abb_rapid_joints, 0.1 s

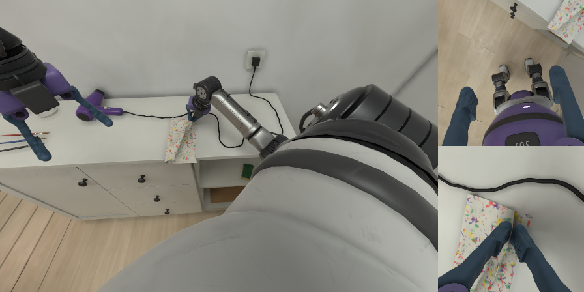R joints 16 27 2 96 30 -83 50, 553 -402 838, 49 5 -87, -64 -65 -40, 1. L joints 99 5 -81 85 -82 100 -99, 444 -37 1100, 0 0 -100, 0 -100 0, 100. Torso joints 256. Camera 90 -57 1339, 41 -47 -78, -75 -66 0
T_ROB_R: MoveAbsJ [15.7,26.9,2.1,96.5,29.8,-83.2,49.8], vmax, fine, tool0;
T_ROB_R: g_MoveTo 1.1;
T_ROB_L: MoveAbsJ [99.2,5.3,-81.2,84.9,-81.6,100.4,-98.8], vmax, fine, tool0;
T_ROB_L: g_MoveTo 100.0;
Set_torso [255.7];

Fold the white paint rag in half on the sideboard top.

T_ROB_R: g_MoveTo 0.2;
